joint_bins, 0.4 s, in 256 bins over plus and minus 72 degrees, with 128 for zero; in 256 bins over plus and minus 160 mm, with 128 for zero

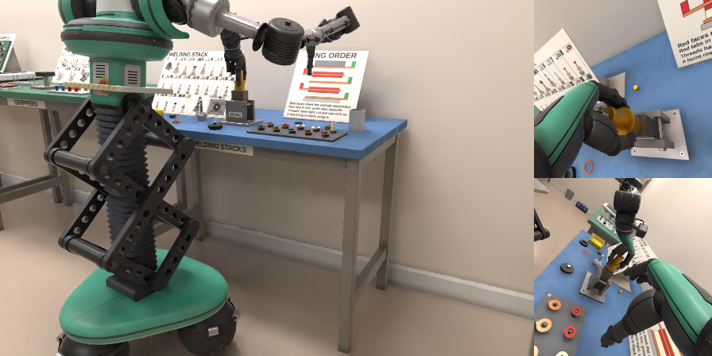R joints 42 61 -20 81 126 -94 -78, 463 -310 981, 0 43 -90, 0 90 43, 96, tips 15 -12 123, 21 106 124, 4 106 125, -13 107 122, -28 104 102. L joints 102 7 -103 97 61 -97 122, 472 -50 907, 0 0 -100, -86 -52 0, 33, tips 15 -22 124, 24 -69 125, 6 -70 125, -10 -43 56, -22 -42 51. Torso joints 240. Base. Camera -792 -1146 1049, 76 58 -30, 61 -79 -1

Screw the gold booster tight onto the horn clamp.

128 128 128 128 128 128 128 255 128 128 128 128 128 128 128 128 128 128 128 128 128 128 128 132 154 124 148 118 180 60 47 128 128 128 128 128 128 128 128 128 128 128 128 128 128 128 126 128 128 128
